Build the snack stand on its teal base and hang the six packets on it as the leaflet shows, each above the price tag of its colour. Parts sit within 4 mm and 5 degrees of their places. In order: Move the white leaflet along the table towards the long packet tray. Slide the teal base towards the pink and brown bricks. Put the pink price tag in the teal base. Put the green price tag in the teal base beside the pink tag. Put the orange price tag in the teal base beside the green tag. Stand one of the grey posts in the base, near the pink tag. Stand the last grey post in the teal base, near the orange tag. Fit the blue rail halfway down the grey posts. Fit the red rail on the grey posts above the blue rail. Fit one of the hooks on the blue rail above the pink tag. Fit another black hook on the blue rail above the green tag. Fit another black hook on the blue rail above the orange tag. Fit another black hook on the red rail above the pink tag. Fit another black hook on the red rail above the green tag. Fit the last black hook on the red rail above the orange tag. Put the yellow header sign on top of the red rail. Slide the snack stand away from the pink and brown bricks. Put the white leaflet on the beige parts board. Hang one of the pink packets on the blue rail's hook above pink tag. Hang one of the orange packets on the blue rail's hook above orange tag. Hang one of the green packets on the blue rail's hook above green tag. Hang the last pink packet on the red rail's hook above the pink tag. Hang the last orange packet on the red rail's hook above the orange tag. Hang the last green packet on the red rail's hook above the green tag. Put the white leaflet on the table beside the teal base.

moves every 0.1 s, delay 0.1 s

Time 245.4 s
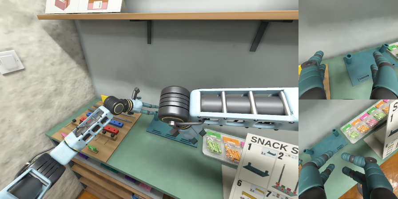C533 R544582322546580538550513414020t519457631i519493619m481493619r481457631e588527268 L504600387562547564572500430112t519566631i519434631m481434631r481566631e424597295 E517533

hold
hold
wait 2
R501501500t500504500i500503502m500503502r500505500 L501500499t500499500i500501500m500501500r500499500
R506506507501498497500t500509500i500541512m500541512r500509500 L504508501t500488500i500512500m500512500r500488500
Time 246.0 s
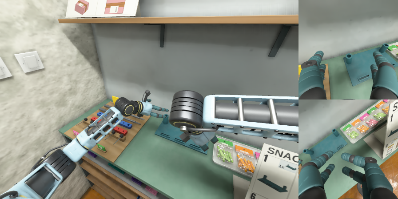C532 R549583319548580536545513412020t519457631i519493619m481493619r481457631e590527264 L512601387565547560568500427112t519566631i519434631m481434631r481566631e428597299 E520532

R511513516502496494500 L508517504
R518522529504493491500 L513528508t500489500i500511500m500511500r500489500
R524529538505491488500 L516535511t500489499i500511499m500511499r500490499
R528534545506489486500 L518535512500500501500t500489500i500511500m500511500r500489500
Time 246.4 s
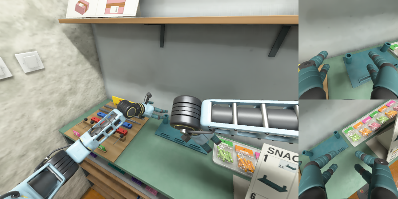C532 R553587325551576539550511414046t519465631i519527631m481527630r481465631e589529265 L515606389565547560568500427093t519554631i519445631m481445631r481555631e431599299 E520532

R530536547507488485500 L518529512t500489500i500511500m500511500r500489500
R530537548508487485500 L516522511t500488500i500512500m500512500r500488500
R530537547508487485500 L513517509t500490500i500512500m500512500r500489500
R530536546507487485500 L508510506t500495500i500505500m500505500r500495500
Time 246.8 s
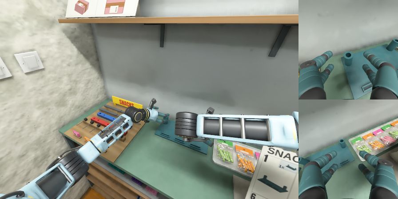C532 R563600343558564551562507422052t519466631i519534631m481534631r481466631e587537269 L521618394565547560568500426069t519541631i519457631m481457631r481543631e439600300 E520532

R529535544506488486500 Lt500496500i500505500m500505500r500495500
R525533537505491490500
R521529529504494494500 Lt500492499i500512499m500512499r500488499
R518525521 Lt500497499i500504499m500504499r500496499
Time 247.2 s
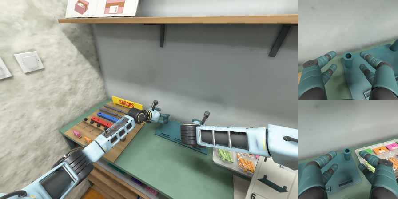C532 R573613359560550563572500431052t519466631i519534631m481534631r481466631e583547273 L523621396565547560568500427055t519535631i519464631m481464631r481536631e442600301 E520532

R514520515 Lt500501500i500500499m500500499r500499500
R509512508 Li500496500m500496500r500503500
hold
hold
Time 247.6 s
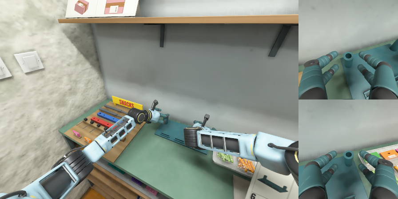C532 R579620366559547565574500433052t519466631i519534631m481534631r481466631e581554274 L523621396564547560568500427049t519533631i519467630m481467630r481532631e442600301 E520532

Lr500501500
hold
hold
R505503504 L505502503
R510507509 L510506508
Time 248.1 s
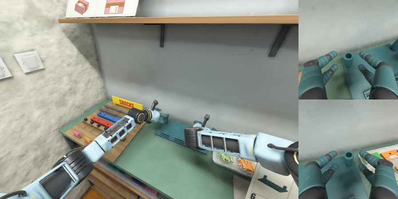C532 R579621366559547566574500433052t519466631i519534631m481534631r481466631e581555274 L523621396565547560568500427052t519534631i519466631m481466631r481534631e442600301 E520532

R514510513 L513509512
R515510514 L514510512500500499500
R514510513 L513508512
R512508511501500499500 L511507510
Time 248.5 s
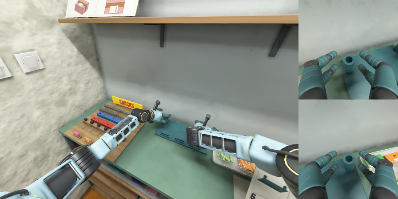C532 R583624371559548565574500433052t519466631i519534631m481534631r481466631e579559275 L527624400565547560568500426052t519534631i519466631m481466631r481534631e448598303 E520532

R508504506 L508504506
hold
R501499499
L500499498
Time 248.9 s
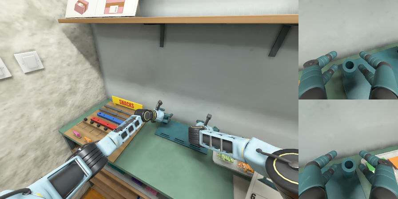C532 R586626374559547566574500433052t519466631i519534631m481534631r481466631e577563275 L530626403565547560568500426052t519534631i519466631m481466631r481534631e453596304 E520532

hold
hold
Rt500505500i500495500m500495500r500505500 Lt500495500i500505500m500505500r500495500
hold
Rt500505500r500505500 Lt500495500
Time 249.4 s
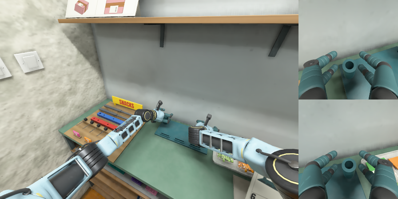C532 R586626374559547566574500433048t519468631i519532631m481532631r481467631e577563275 L530626403565547560568500427048t519532631i519468631m481467631r481532631e454596304 E520532

Rt500505500i500495500m500495500r500505500 Lt500495500i500505500m500505500r500495500
Rt500505500i500495500m500495500r500506500 Lt500495500i500505500m500505500r500495500
Rt500505500i500495500 Lt500495500r500495500
Rt500505500i500495500m500496500r500506500 Lt500495500i500505500m500505500r500495500
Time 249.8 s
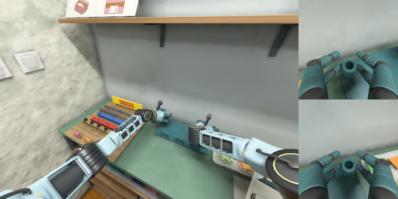C532 R586626374559547566574500433037t519474631i519527631m481527631r481473631e577563275 L530626403565547560568500427037t519526631i519473631m481473631r481527631e454596304 E520532

Rt500505500i500495500m500496500r500506500 Lt500495500i500505500m500505500r500499500
Rt500505500i500495500m500496500r500506500 Lt500495500i500505500m500505500r500501500
Rt500505500i500495500m500501500r500506500 Lt500495500i500505500m500505500r500501500
Rt500505500i500495500m500501500r500501500 Lt500495500i500505500m500505500
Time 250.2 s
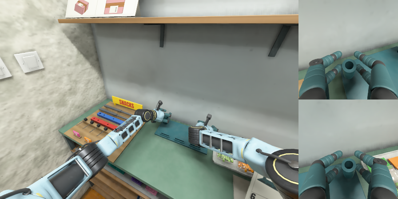C532 R586626374559547566574500433026t519480631i519521631m481524631r481479632e577563275 L530626403565547560568500427026t519520631i519478631m481478631r481526631e454596304 E520532

Rt500505500i500495500 Lt500495500i500504500m500504500
Rt500505500i500495500 Lt500495500i500505500m500502500
Rt500505500i500495500 Lt500495500i500504500m500499500
Rt500505500i500495500 Lt500495500i500504500
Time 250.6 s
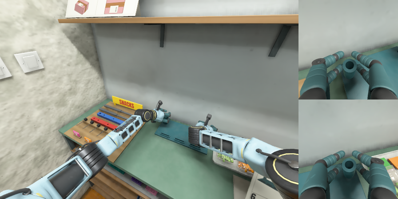C532 R586626374559547566574500433014t519486631i519516631m481526631r481479632e577563275 L530626403565547560568500427015t519514631i519483631m481481631r481527631e454596304 E520532

Rt500505500i500495500 Lt500495500i500504500
Rt500505500i500495500 Lt500495500i500504500
Rt500505500i500495500 Lt500495500i500504500
Rt500505500i500495500 Lt500495500i500504500
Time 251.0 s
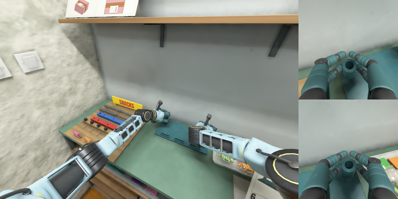C532 R586626374559547566574500433003t519492631i519510631m481526631r481479632e577563275 L530626403565547560568500427004t519508631i519488631m481480631r481527631e454596304 E520532

Ri500495500 Li500504500
Rt500501500i500499500m500498500r500503499 Li500504500
Rt500503498i500496498m500494499r500507498 Li500505500
Li500505500
Rt500504498i500494497m500494498r500508498 Lt500496498i500505498m500506499r500494499
Ri500495498m500494499 Lt500499499i500504499m500505500r500495500
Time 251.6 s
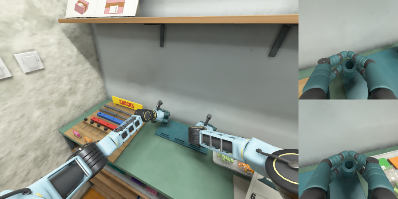C532 R586626374559547566574500433000t519495631i519508631m481524631r481480631e577563275 L530626403565547560568500427000t519505632i519492632m481480631r481527631e454596304 E520532

Lm500502500r500498500
Lt500496498i500507497m500504498r500495498
Lt500495498i500507497m500505498r500495498
hold
Rt500503499 Lr500495499
hold
Rt500502499i500496498 Lt500496498i500506497
hold
hold
Lt500497498i500505497
Li500505498
Lt500497499
Li500505498
Lt500497499
hold
hold
Lt500498499
Rt500502499
Li500504498
hold
Ri500497498
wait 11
Lt500498499
hold
hold
hold
Li500503498
hold
hold
hold
Lt500499499
hold
hold
hold
Lt500498499
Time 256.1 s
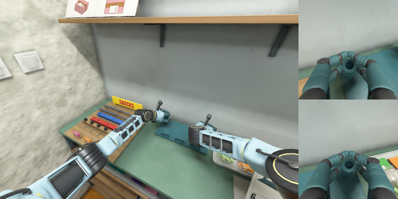C532 R586626374559547566574500433000t519495631i519508630m481524631r481480631e577563275 L530626403565547560568500427000t519506630i519493631m481481631r481525631e454596304 E520532

hold
hold
Li500504499
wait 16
Li500503498
hold
hold
hold
hold
hold
hold
hold
hold
hold
Ri500496499
hold
hold
hold
Rm500497500r500503500
Rm500492501r500510499
hold
Ri500495498
Rt500503499
hold
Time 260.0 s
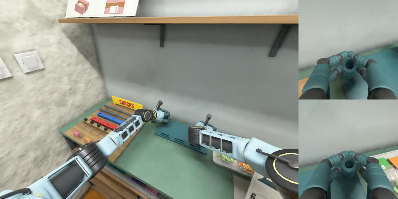C532 R586626374559547566574500433000t519495631i519508631m481524633r481481633e577563275 L530626403565547560568500427000t519506630i519492630m481481631r481525631e454596304 E520532

hold
hold
hold
Li500504499m500501500r500499500
Lt500497499i500505499m500509499r500493501
hold
Lm500509499r500493501
Lr500493500
Lt500496499i500506498
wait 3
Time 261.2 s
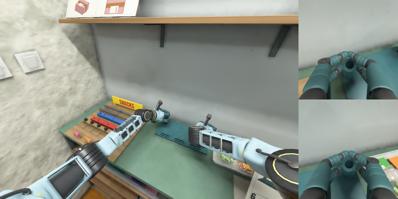C532 R586626374559547566574500433000t519495631i519508631m481524634r481481633e577563275 L530626403565547560568500427000t519505631i519493631m481482632r481525633e454596305 E520532

hold
R500500496 L499499495
R498500492 L497499492
R496500489 L496499489
R495500487 L495499487
R495499486m500494499 L495498486
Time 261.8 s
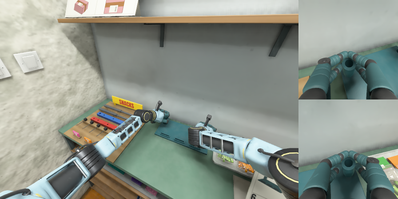C533 R585626372559546566574500433000t519495631i519508631m481523633r481479634e578562274 L529626401565547560568500427000t519505631i519493631m481480633r481524633e451597303 E520532

R495498486m500495500 L495498486r500496500
R497498489m500495500 L496498488r500497500
R498500491r500507499 L498500491m500506499
Rr500506499 L498500494m500505499
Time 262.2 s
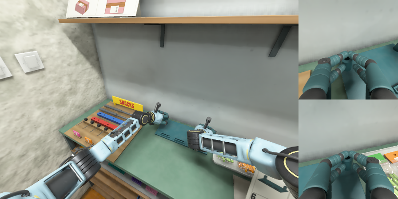C532 R584626369559546566574500433000t519495631i519508631m481517633r481487631e581560275 L527626398565547560568500427000t519505631i519493631m481487631r481519633e448600302 E520532

R499500496r500506499 Lm500506499
Rr500504499
hold
Rt500500499i500500501m500494498r500499500 Lt500499499i500502499m500499501r500495499
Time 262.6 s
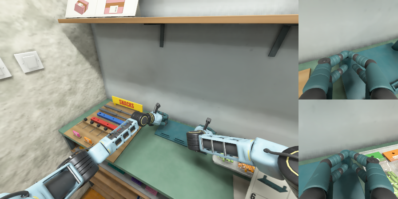C532 R583626368559546566574500433000t519495631i519508631m481515633r481492631e581559274 L526626396565547560568500427000t519505631i519493631m481492630r481518633e446601300 E520532

Rt500484501i500513501m500505498r500486501 Lt500516500i500486500m500486501r500503498
Rt500475500i500525500m500518498r500474500 Lt500525500i500474500m500474500r500515498
Rt500474501i500526500m500522499r500474501 Lt500526501i500474500m500475500r500519499
Rt500482500r500482500 Lt500518500
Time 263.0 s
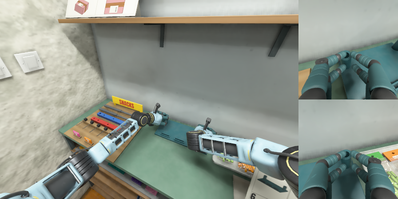C532 R583626368559546566574500433018t519483631i519517632m481518632r481483631e581559274 L526626396565547560568500427017t519517631i519483631m481483631r481520632e446601300 E520532

hold
Lm500496500
hold
Li500499500
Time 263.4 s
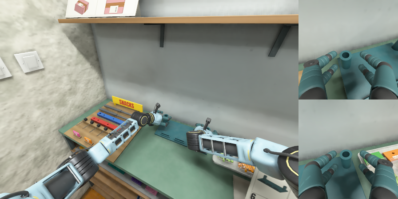C532 R583626368559546566574500433054t519465631i519535631m481535631r481465631e581559274 L526626396565547560568500427053t519535631i519465631m481465631r481535631e446601300 E520532

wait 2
R501498502 L500497502
R502497506499500501500 L501495506
R503497510 L503496509
R505499511 L505498510
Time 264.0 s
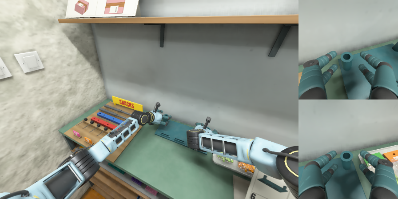C532 R583626369559547565574500433054t519465631i519535631m481535631r481465631e580560275 L527625398565547560568500427054t519535631i519465631m481465631r481535631e447600301 E520532

R508503511 L508502511
R510506511500499500500 L510505510
R511508510 L511507510
R511507510 L512507509
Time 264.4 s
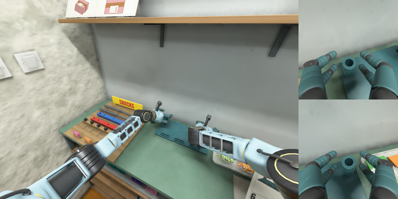C532 R586627374559548565574500433054t519465631i519535631m481535631r481465631e578563275 L530627402565547560568499426054t519535631i519465631m481465631r481535631e452597304 E520532

R510507509 L512507509
R508506508 L511506507
R506504504 L507503504
hold
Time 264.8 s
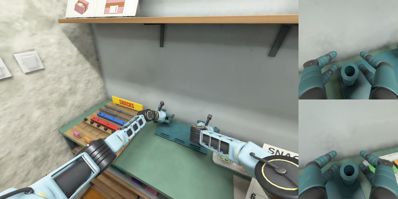C532 R589630378559548565574500433054t519465631i519535631m481535631r481465631e574568275 L534629406565546560568499426054t519535631i519465631m481465631r481535631e461592306 E520532

hold
hold
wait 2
L499499497
R501498497 L499498496
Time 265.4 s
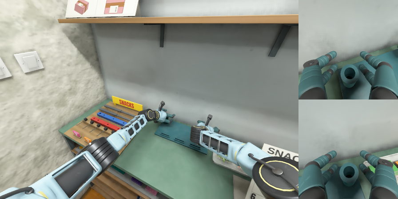C532 R590631378559548565575500433054t519465631i519535631m481535631r481465631e573570275 L534630407565547560568500427054t519535631i519465631m481465631r481535631e463591306 E520532

hold
hold
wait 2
Rt500512500i500488500m500488500r500512500 Lt500488500i500512500m500512500r500488500
hold
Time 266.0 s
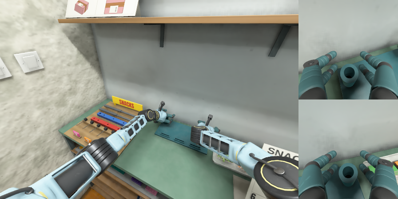C532 R590630378559548565575500433054t519465631i519535631m481535631r481465631e574569275 L534630406565547560568500427054t519535631i519465631m481465631r481535631e462591306 E520532

Rt500512500i500488500m500488500r500512500 Lt500488500i500512500m500512500r500488500
Rt500512500i500487500m500487500r500513500 Lt500488500i500513500m500513500r500487500
Rt500506500i500492500m500489500r500506500 Lt500496499i500505499m500506499r500494499
Rt500506500i500494500m500495500r500506500 Lt500488495i500519493m500519493r500481493
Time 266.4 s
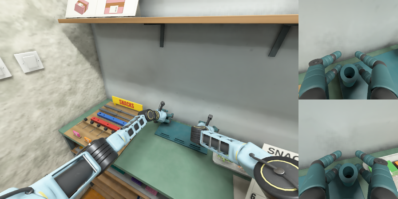C532 R590630378559548565575500433028t519479632i519523631m481523631r481478632e574569275 L534630406565547560568500427027t519521631i519478631m481478631r481522631e462591306 E520532

Rt500502499i500497499m500498499r500503499 Lt500498499i500504499m500504499r500496499
Rt500506498i500492497m500494497r500509497 Lt500489497i500517494m500516494r500483494
Rt500501500i500499500m500499500r500501500 Lt500484493i500523488m500524487r500473486
Rt500504499i500494498m500494498r500506498 Lt500480489i500528482m500530481r500468480
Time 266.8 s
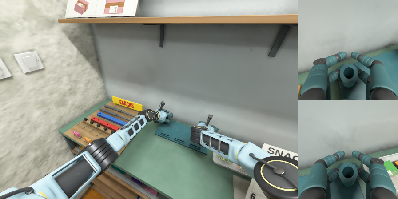C532 R590630378559548565575500433015t519485631i519516631m481516631r481484631e574569275 L534630406565547560568500427008t519513629i519489628m481488629r481514629e462591306 E520532

Rt500506498i500491497m500490497r500510497 Lt500489494i500516490m500523486r500475485
Rt500499501i500501501m500501501r500500501 Lt500496498i500507496m500515493r500484492
Rt500497501r500498501 Lt500502501i500498501m500505498r500493498
Rr500496501 Lt500509503i500488504m500496502r500503501
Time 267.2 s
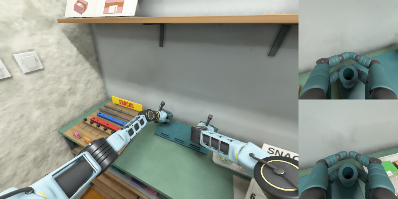C532 R590631378559548565575500433003t519490629i519509629m481511629r481488630e573569275 L534630406565547560568500427000t519508627i519497625m481491627r481510628e462591306 E520532

Ri500503501 Lt500508503i500488504m500496502r500503501
R499499498 Lt500504502i500493503m500500501r500499500
Rr500501500 Lt500495498i500506497m500509496r500490496
Rr500501500 Lt500487495i500518492m500518491r500480491
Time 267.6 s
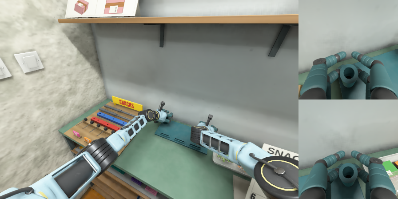C532 R590630378559548565575500433013t519485631i519514631m481515631r481485631e574569275 L534630406565546560568500427012t519515630i519487629m481487630r481514630e462591306 E520532

Lt500486494i500520490m500521489r500476488
R499499496 L497499496t500492497i500513494m500518491r500479490
R498498494 L496498494t500498499i500504498m500511495r500487494
R497498492 L495498491t500505502i500494502m500502499r500496499
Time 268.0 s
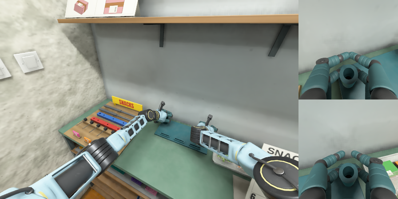C532 R589631378558548565575500433013t519485631i519514631m481515631r481485631e573569275 L534630406565546560568500427000t519507627i519496625m481491628r481511629e462591306 E520532

R496498491 L494499489499500501500t500509503i500488504m500496501r500502501
R496498490 L493499488i500489504
R496497490 L492499488t500502501i500496502m500504498r500497499
R495497490m500499500r500505498 L493498489500500500500t500494498i500508497m500516494r500488495
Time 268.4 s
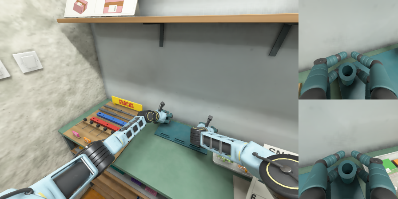C533 R589631375559548566575500433013t519485631i519514631m481515631r481481632e575567274 L533630404565547560568500427011t519515630i519488628m481482631r481514630e458594304 E520532

R495498490r500508497 L494498489t500486494i500519491m500527487r500477488
R495498489r500510497 L494498488t500485493i500521488m500532484r500473485
R495498488m500497499r500512496 L493498488t500491496i500513493m500530485r500476487
R494498487m500496499r500515496 L493498487t500498499i500504498m500524490r500482492
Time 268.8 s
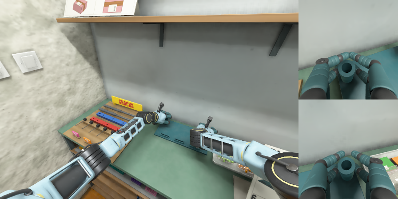C533 R587631373559548566575500433013t519485631i519514631m481517632r481477633e577565273 L532630402565547560568500427000t519507627i519496625m481480632r481514630e455596302 E520532

R494498487m500496498r500517494 L493498487t500504502i500495503m500514495r500492497
R495497489499500500500m500495498r500520494 L494498488t500509503i500488504m500507498r500499499
Rm500493498r500522493 Li500489504r500498499
R498498493t500501500m500492497r500523492 Lt500502501i500497501m500512496r500493497
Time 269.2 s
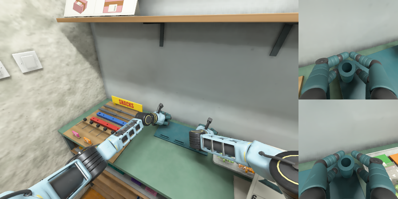C533 R586631371559547566575500433014t519484631i519514631m481518632r481475634e579564273 L531630399565546560568500427002t519511628i519493627m481479632r481516631e452598301 E520532

Rt500502500r500525491 L497498494t500493497i500510496m500522491r500483493
Rm500491497r500527490 Lt500485493i500521489m500533484r500473486
Rm500490496r500528488 Lt500485492i500522487m500536481r500470483
Ri500496500m500493497r500521492 Lt500491496i500513493m500533484r500473486
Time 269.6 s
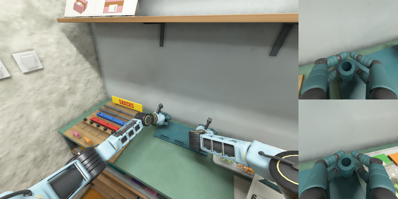C533 R586630371559548565574500433014t519485632i519514631m481518632r481476634e579564273 L531630399565547560568500427000t519509627i519495626m481478632r481516631e452599301 E520532

Ri500495500m500496498r500511496 Lt500499500i500502499m500523490r500482492
Ri500495500m500497499r500508497 Lt500505503i500493504m500513496r500492497
Ri500495500m500498500r500507498 Lt500509504i500488505m500508498r500497499
Ri500495500r500506498
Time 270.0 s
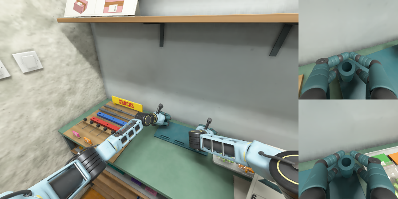C533 R586630371559548565574500433010t519485632i519511631m481519632r481475633e579564273 L531630399565547560568500427000t519509627i519495626m481479632r481516631e452599301 E520532

Ri500495500 Lt500497499i500504498m500521492r500485494
Rt500510496i500489495m500486495r500519494 Lt500484492i500523487m500536482r500470484
Rt499521491i500476485m500471486r500535485 Lt500476487i500533478m500545472r500461474
Rt499529483i500465472m500460474r500547472 Lt500483489i500525482m500544472
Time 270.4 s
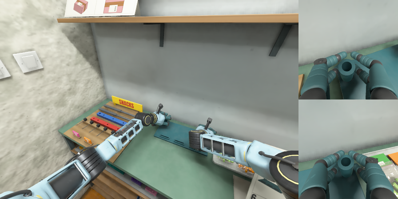C533 R586630371559548565574500433007t519484632i519507632m481518632r481474633e579564274 L531630399565547560568500427000t519509628i519494626m481479632r481516631e452599301 E520532

Rm500460473r500548471 Lt500489494i500516489m500538478r500468480
Rt499525485 Lt500496498i500507496m500529486r500476488
Rt499524486m500461474r500546472 Lt500502501i500498501m500520492r500485494
Ri500468475 Lt500508503i500489504m500510496r500495498
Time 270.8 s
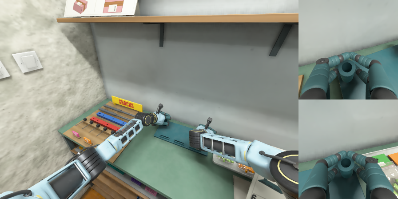C533 R586630371559549565574500433000t519489630i519504629m481516631r481476632e579563273 L530630399565547560568500427000t519507626i519497625m481480632r481515630e452599301 E520532

Lt500510504i500486505m500507498r500497499
Lt500505502i500492503m500511496r500493497
Lt500491496i500513494m500528488r500477489
Lt500478488i500530481m500541476r500464478
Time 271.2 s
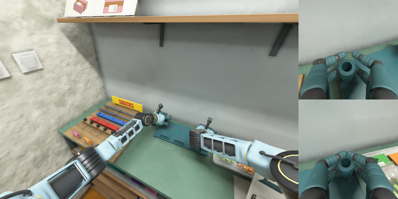C533 R586630371558549565574500433000t519489630i519504629m481516631r481476632e579563273 L530630399565547560568500427014t519516630i519486629m481478632r481517631e452599301 E520532

Lt500478488i500531480m500544473r500462475
Lt500487493i500519487m500541475r500464477
Lt500493497i500511494m500533483r500472485
Lt500499500i500502499m500525489r500481491
Lt500506503i500493503m500515495r500490496
Lt500511504i500486505m500507498r500498499
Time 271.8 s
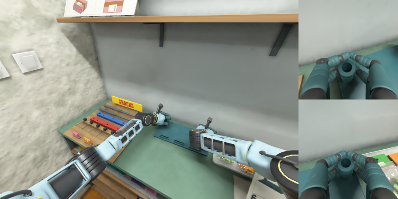C533 R586630371558549565574500433000t519489630i519504629m481516631r481476632e579563273 L530630399565547560568500427000t519508626i519497624m481480632r481515630e452599301 E520532

Rt499523487 Lt500509503
Lt500498499i500502499m500520492r500485494
Lt500483492i500522488m500535482r500470484
Lt500476487i500533479m500544473r500461475
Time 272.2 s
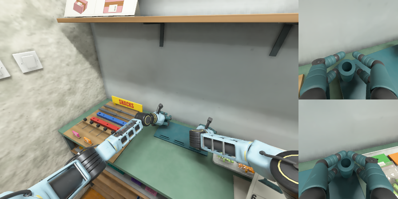C533 R586630371558549565574500433000t519489630i519504629m481516631r481476632e579563273 L530630399565547560568500427014t519516630i519486629m481478632r481517631e452599301 E520532

Lt500482490i500526483m500543473
Lt500490495i500515491m500537479r500468481
Lt500496499i500506497m500529486r500476488
Lt500503501i500497501m500520492r500485493
Lt500509504i500488505m500510497r500495498
Lt500510504i500486505m500507498r500498499
